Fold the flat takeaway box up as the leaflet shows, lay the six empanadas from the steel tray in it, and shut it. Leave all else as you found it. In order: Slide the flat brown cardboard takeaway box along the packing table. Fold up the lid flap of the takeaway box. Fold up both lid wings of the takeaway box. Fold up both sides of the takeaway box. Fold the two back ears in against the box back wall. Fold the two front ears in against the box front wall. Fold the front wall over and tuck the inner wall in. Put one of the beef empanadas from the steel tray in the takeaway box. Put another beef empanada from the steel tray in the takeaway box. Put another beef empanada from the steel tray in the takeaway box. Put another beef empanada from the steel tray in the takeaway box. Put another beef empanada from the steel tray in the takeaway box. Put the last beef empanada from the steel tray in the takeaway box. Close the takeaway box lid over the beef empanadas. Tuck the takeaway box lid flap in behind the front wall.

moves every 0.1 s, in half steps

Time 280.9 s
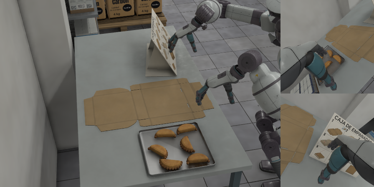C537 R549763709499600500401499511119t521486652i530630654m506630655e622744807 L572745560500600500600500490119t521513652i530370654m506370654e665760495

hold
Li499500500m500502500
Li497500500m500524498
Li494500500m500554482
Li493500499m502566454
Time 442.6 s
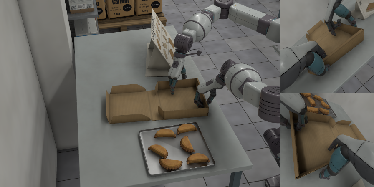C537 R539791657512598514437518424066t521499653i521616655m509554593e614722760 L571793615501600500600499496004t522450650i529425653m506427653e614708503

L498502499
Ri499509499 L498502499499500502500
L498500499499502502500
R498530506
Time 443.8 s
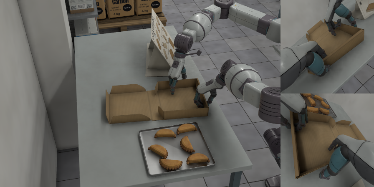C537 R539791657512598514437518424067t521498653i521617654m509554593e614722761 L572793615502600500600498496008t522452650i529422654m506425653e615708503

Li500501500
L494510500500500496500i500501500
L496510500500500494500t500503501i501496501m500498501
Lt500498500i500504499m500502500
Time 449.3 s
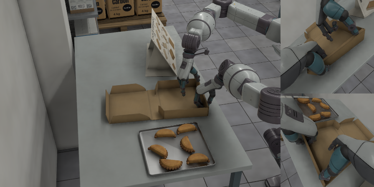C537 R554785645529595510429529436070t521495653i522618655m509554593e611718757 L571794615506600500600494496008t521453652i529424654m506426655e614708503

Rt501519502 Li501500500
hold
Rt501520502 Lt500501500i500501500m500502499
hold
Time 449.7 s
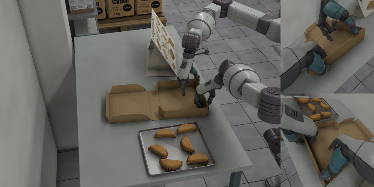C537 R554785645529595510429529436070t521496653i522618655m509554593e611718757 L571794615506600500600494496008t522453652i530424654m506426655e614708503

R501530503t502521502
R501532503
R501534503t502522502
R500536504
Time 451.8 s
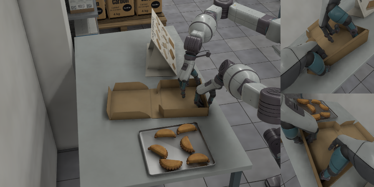C537 R555789645525597506427522435068t521497653i522618655m509554593e614721760 L572794615506600500600494495009t522455653i530425654m506427654e614709503

hold
Li500498501
R498506499t501499500 Lt500496499i500500501
R494512498 Lt500495499m500501499
R493516495t502500500
R493516495t501501500 Lm500502500
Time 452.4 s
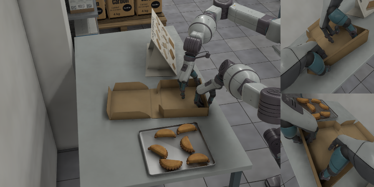C537 R554791645525597506427522435069t522497653i522617655m509554593e613722759 L572794615506600500600494496008t522455653i530426654m506428654e614709503

R494512493500496500500t500502500 L503508499499498497500m500502500
R497514492500494500500 L505508498499494497500i500501500
R498512489501492498500t499501500i500504499 L510508497499492497500i500502499m500503499
R501512487501490496500i500506499e486498486 L511508498499490497500t501496499
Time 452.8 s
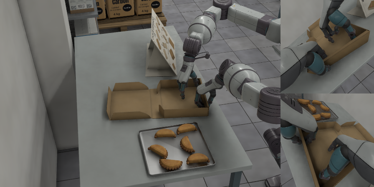C537 R553791643523597505429520432064t522498653i521612655m509554593e613722759 L572794615506600500600494499007t522454652i530425655m506427655e614709503

R501512485503488497500i500508499e483494483 L512508496498490499500
R502512488503488497500i501510499 L511508498500490500500
R502510488503488497500 L513506499501488498500
R501512487503488497500i501511498 L513506499499488497500
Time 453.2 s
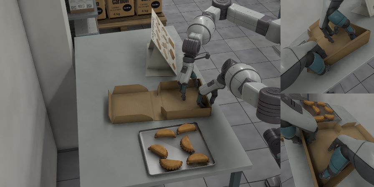C537 R553791641522597507435520427065t522499653i521613655m509554593e611722757 L575794615506600501600494507007t522453652i530425654m506427655e613709504

Ri501511498
R500512496
Ri500511498
Ri500511498
L498502499500500500500
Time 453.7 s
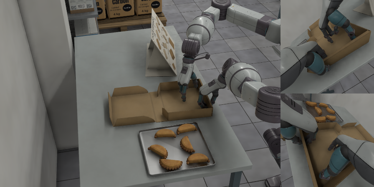C537 R553791640522597508437520425066t522499653i522617655m509554593e610722756 L576794614506600500599494510007t522453652i530425654m506427655e613709505

hold
Lm500504498
Ri499508498
Ri499507498
L498502499
hold
Ri499506499
hold
R498506499i499505499 Lt501498499i500501500m500502499
R498494499 Lt500499500i500501500m500501500
R496480499i499504499 Lt500501500i500499500m500499500
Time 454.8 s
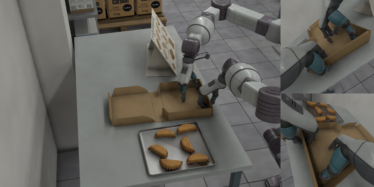C537 R553791640523597508437521425069t521499653i521623654m509554593e610722756 L575794614506600501599494510007t522454652i530426654m506427654e613709505

R496468499i500498500
R497462501i501494501 Lt500499500i500499500
R500456504 Lt500499500i500499500
R498452510e509480505 L500496500t500503500i500496500m500497500e500502500
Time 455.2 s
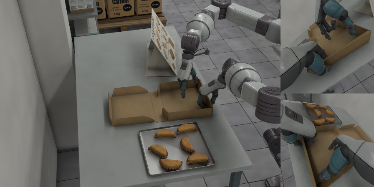C537 R553783640523597509437522425067t521499653i521619654m509554593e610719756 L575794614506600501599494510009t522455653i530425654m506426654e613709505

R497450520e512482509 L504484500501500498500t500509500i500491501m500492500e505488498
R494450534e520486516 L506462496t500514500i500488501m500488500
R492454550e529494526 L505434491m500492500
R487454562497498501500e535494531 L498418484500498500500t500502500i500501500m500501500
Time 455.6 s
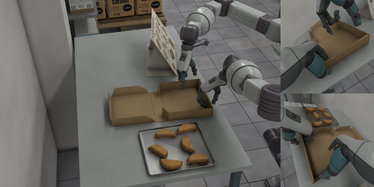C537 R551773647523597509437522425067t521499653i522618654m509554593e614716759 L576786613506600501599494510032t521467653i530414655m506415654e615704503

R485464563497496503500 L488428463t500501500i500500499m500501500
R482472559493494506500 L472448440500498500500t500504500i500497500m500496500
R480484552489490511500 L451476409499496502500t500509500i500491500m500491500
R477490549485486516500 L440492387499494504500t500509500i500491500m500491500e560510427
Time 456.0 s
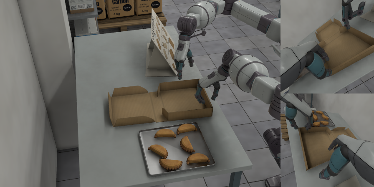C537 R548766659518598505440515421067t521499653i522618654m509554593e622718767 L571775602506600501599494512039t521471653i530411655m506412654e624701493

R477494549485486518500 L437500380499494504500i500495500e565512424
R476494551483486517500 L439498380500494504500t500503500i500499500e564516432
R476496551483486517500 L438498382e560524439
R477496549483486517500 L436498381499494504500e554520448
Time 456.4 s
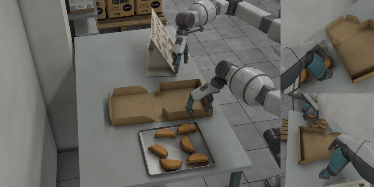C537 R543765669505600494448498415067t521499653i522618654m509554593e632723774 L557775576503600501599496515050t521477653i530406654m506407654e637704479

R477494549485486518500 L437500380499494504500e552518453
R477496549485486516500 L439500385499494504500e545518461
R481498544486488514500 L446498396499494504500e537514469
R482496536487490512500 L455498416499496504500e527510478
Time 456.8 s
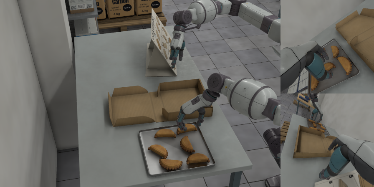C537 R538764679494598484458483411067t521499653i522618654m509554593e639726778 L544774552502600500598498520050t521477653i530407654m506407654e646708471

R488500525491494507500 L470498444499498504500
R492500514496496505500 L482500468
hold
hold
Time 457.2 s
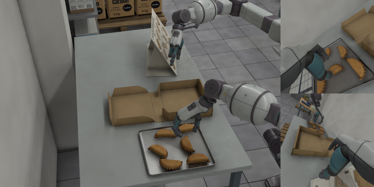C537 R536764682490597479462477410067t521499653i522618654m509554593e641728779 L540774544500600500598500520050t521477653i530407654m506407654e649709469

L500500500
L500500500
L498512499
L496540499502498501500
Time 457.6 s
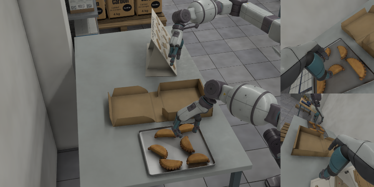C537 R536763682490597480462477410067t521499653i522618654m509554593e641727779 L539776544500600500598500520050t521477653i530407654m506407654e649709469

L494564498e491524501
L494568498e491524501
L496556499e490522503
L498546499e494518500
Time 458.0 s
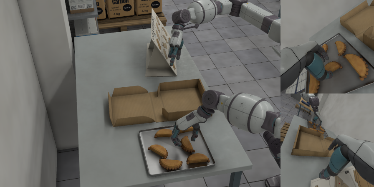C537 R536764682490597480462477410067t521499653i522618654m509554593e641728779 L538789543500600500598500521050t521477653i530407654m506407654e647714469

L500534500t500499500e495512502
L500528500t500496500i500502500m500501500e495512502
L500520500t500500501i500499500m501500500e498512499
L500510500t500497500i500502500m500501500
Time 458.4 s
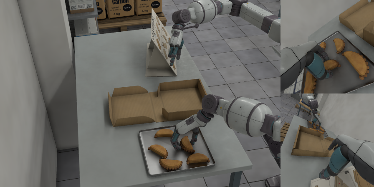C537 R536764682490597480462477410067t521499653i522618654m509554593e641727779 L538794543500600501598500521048t521475653i530407654m506407654e646717469

Lt500501500i500501500
hold
Lt500498500i500502500m500502500
Lt500498500i500501500m500501500
Lt501487498i500508499m500504499
Lt502477495i500515497m500507498
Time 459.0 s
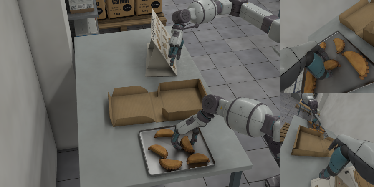C537 R536764682490597480462477410067t521499653i522618654m509554593e641728779 L538794544500600501598500521042t522472653i530410654m506409654e646717469

Lt503469491i500520495m500511497
Li500517496m500510498
Lt501482494i500514496m501509498
Lt501487496i500513497m501507499
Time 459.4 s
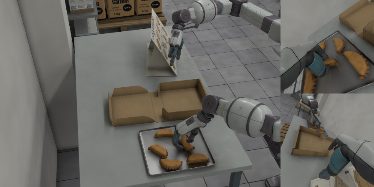C537 R536764682490597480462477410067t521499653i522618654m509554593e641728779 L538794543500600501598500521010t523451648i530423652m506419652e646717469

Lt501486496i499513497m500507499
Lt502485495i499513496m500507499
L502500501t502484494i499514495m500508498
Lt502485495i500514496m500508498
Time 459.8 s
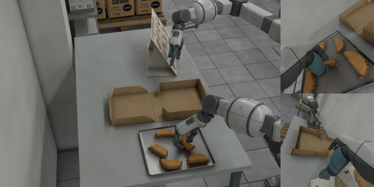C537 R536764682490597480462477410067t521499653i522618654m509554593e641728779 L539794544500600500598500521006t523450649i529424653m506423653e646717469

Lt501487495i500513496
Lt501488496i500512497m500505499
Lt501490497i500511497
Lt500493498i500508498m500504499
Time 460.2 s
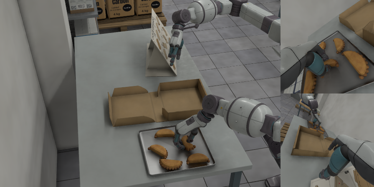C537 R536764682490597480462477410067t521499653i522618654m509554593e641728779 L539794544500600500598500521007t523452650i530425653m506424653e646717469

L500490500t500494499i500507498m500503499
L500468500t500496500i500505499m500502500
L500440500t500497500i500504499
L500414500t500497499i500503499m500502500e511462500
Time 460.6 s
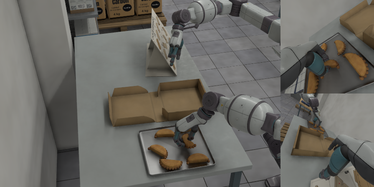C537 R536764682490597480462477410067t521499653i522618654m509554593e641728779 L539788543500600500598500521013t522457653i530424654m506423654e647715468

L502410511t500497499i500503499e504456506
L505424536t500498500i500502500m500502500e490460515
L510450568498502499500e470470527
L516482598t500497500i500502500e453478538
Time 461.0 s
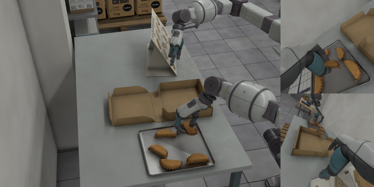C537 R536763682490597480462477410067t521499653i522618654m509554593e641728779 L540773551500600500598500521018t522461654i530423655m505423655e646707471

L517496618498504499500e440478552
L521502626t500496499e436482557
L523502626500504500500e433486564
L523504626t500496499e432484571
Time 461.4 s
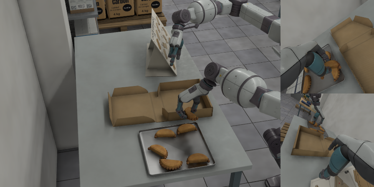C537 R536764682490597480462477410067t521499653i522618654m509554593e641728779 L544772576500600500598500518019t522461654i530422655m505423655e632704483

L521504626500504500500e431484579
L521504626e434484584
L520504627500504500500e434490590
L521504626500504500500e438494590
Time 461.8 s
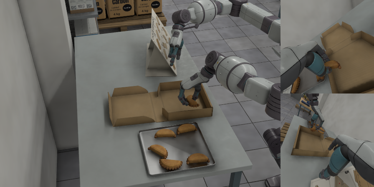C537 R536764682491597480462478410067t521499653i522618654m509554593e641728779 L549773602500600499599500516019t522461654i530422655m505423655e619701500

L521502626e441492599
L523506626500504500500e446490602
L520502621e453492602
L517500607e461496590
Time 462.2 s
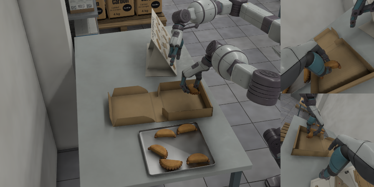C537 R536764682490597480462477410067t521499653i522618654m509554593e641728779 L553774629500600499599500514019t522461654i530422655m505423655e607699521

L514502587502502501500e470504572
L510502557e483498551
L506502530500502500500e491498529
L502500511
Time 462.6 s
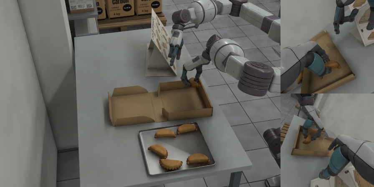C537 R536764682490597480462477410067t521499653i522618654m509554593e641728779 L556775642500600499599501513019t522461654i530422655m505423655e603698533

hold
hold
hold
hold
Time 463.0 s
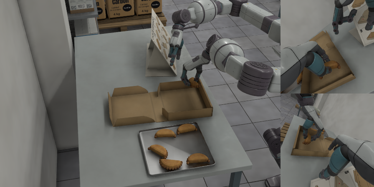C537 R536764682490597480462477410067t521499653i522618654m509554593e641728779 L556775643500600499599500513019t522461654i530422655m505423655e603699534

hold
hold
hold
hold
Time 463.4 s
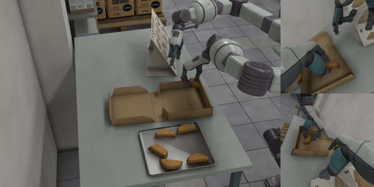C537 R536764682490597480462477410067t521499653i522618654m509554593e641728779 L556775643500600500599500513019t522461654i530422655m505423655e603699534

hold
L500532500
L502562501
L502576501501500498500e488540504
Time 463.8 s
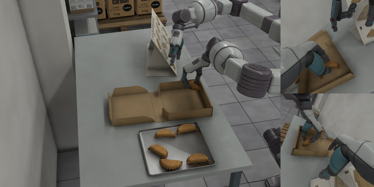C537 R536763682490597480462477410067t521499653i522618654m509554593e641728779 L556781643500600499599500513019t522461654i530422655m505423655e602703534

L500564500e490536503
L500550500502500501500e494526500
L502540501t500497499
L499522502t500498499i500502499m500501499
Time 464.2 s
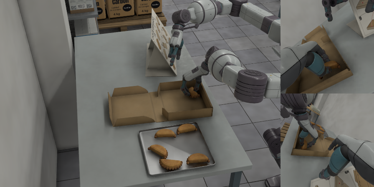C537 R536764682490597480462477410067t521499653i522618654m509554593e641728779 L556792643500600500599500512019t522461654i530422655m505423655e600709535

L498516499t500498499i500501499
L496508499t500502499i500497499m500497499
L496504499t500499499i500499500m500499500
L496502499t500502499i500496500m501496500
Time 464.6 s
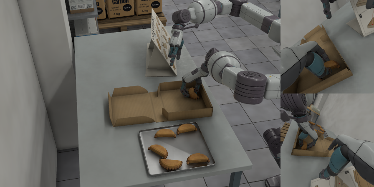C537 R536764682490597480462477410067t521499653i522618654m509554593e641728779 L555794643500600500599500512024t521465653i530421654m505420654e600710535

L494500498
L494488500t500504500i500493501m501493500
L496474500t500502500i500496501m500496500
L498448499t500505500i500496500m500496500e508468495
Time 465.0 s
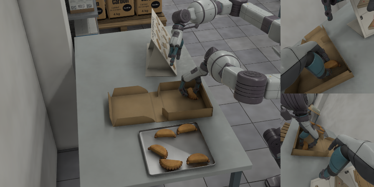C537 R536764682490597480462477410067t521499653i522618654m509554593e641728779 L554792643500600500599500513034t521468653i530415655m506415655e600709534

L497426497t500502500i500500499m499500500e513452494
L492414486500498500500t500504500i500497499m500497500e516452485
L485424466500492500500t500506500i500494500m500494500e519462473
L469452430500482500500t500506500i500493500m500493500e522474459
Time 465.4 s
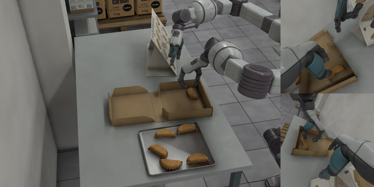C537 R536763682490597479462477410067t521499653i522618654m509554593e641727779 L553776639500600501599500515041t521473653i530412654m506411655e603700531

L455482399497474501500e523492447
L447498381497472501500e525500439
L446502379497470501500e525504439
L444500376499470502500e526504443
